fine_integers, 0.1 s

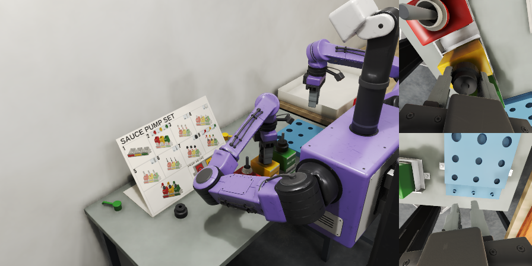R 385 -350 220, 0 0 -100, 26 -97 0, 20. L 384 -48 130, 0 0 -100, 81 -59 0, 45. Base. Camera -245 817 925, 63 -56 -54, -69 -72 -7
38470,-35027,22046,-31128,-4085,-17,1988,38355,-4754,13042,27979,14225,-16,4460,0,0,0

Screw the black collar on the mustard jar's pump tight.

38495,-35014,22045,-31131,-4085,-12,1988,38365,-4772,13030,27981,14226,-16,5960,1,1,-3
